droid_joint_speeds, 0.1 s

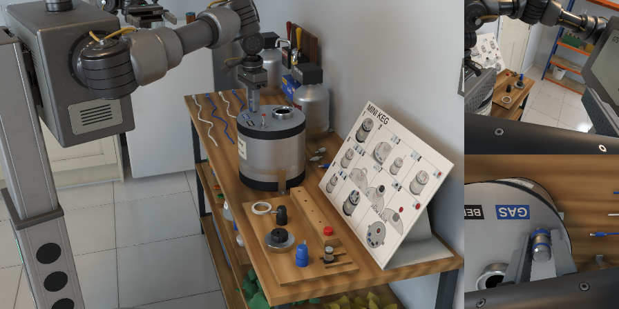R joints 96 -11 -109 54 -77 17 161, 588 25 226, 0 1 -100, 9 100 1, 25. L joints 30 53 10 128 -65 45 -96, 376 230 486, -4 -99 -11, -100 3 7, 110. Torso joints 793. Camera -233 -1286 833, 44 78 -45, 86 -51 -5

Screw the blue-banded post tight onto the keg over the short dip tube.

[0.00, -0.01, -0.02, -0.04, 0.01, 0.02, -0.03, 1.00, 0.01, 0.00, -0.02, -0.01, 0.00, 0.00, -0.01, 0.00, 0.000]
